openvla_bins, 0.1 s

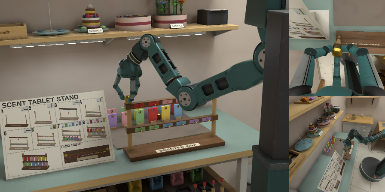R -66 6 1457, -8 93 36, 98 13 -12, 25, tips 0 -21 152, 19 11 152, -18 10 152. Base. Camera 667, -3 -96 -28

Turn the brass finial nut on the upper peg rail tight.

128 128 128 127 143 133 18 128 128 128 128 128 128 128 128 128 128 128 128
